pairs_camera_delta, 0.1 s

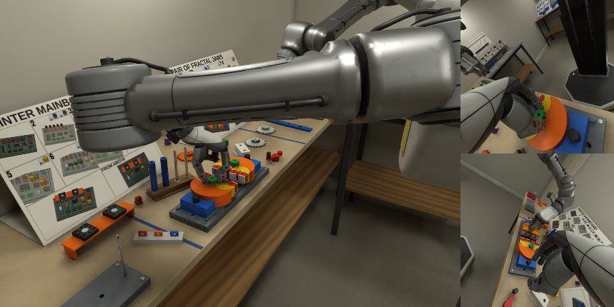R 125 -120 1015, 0 89 45, -78 28 -55, 34, tips 14 25 134, 25 76 135, 7 76 135, -11 44 71. L -47 62 884, 1 89 46, -93 17 -33, 16, tips 16 -34 134, 26 -67 135, 7 -67 135, -11 -47 60. Base. Camera 533, 0 -89 -45

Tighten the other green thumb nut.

R: position x=+0 y=+0 z=+0 grip=+1 thumb thumb_x=+0 thumb_y=+0 thumb_z=+0 index index_x=+0 index_y=+1 index_z=+0 middle middle_x=-1 middle_y=+0 middle_z=+0 ring ring_x=+0 ring_y=+0 ring_z=+0 | L: position x=+1 y=+1 z=+0 rotation rx=-0.4 ry=+22.2 rz=+11.1 grip=-15 thumb thumb_x=+0 thumb_y=-15 thumb_z=-5 index index_x=-1 index_y=+7 index_z=-2 middle middle_x=+0 middle_y=+8 middle_z=-3 ring ring_x=+0 ring_y=+1 ring_z=+0 | base forward=+0 left=+0 turn_left=+0.0
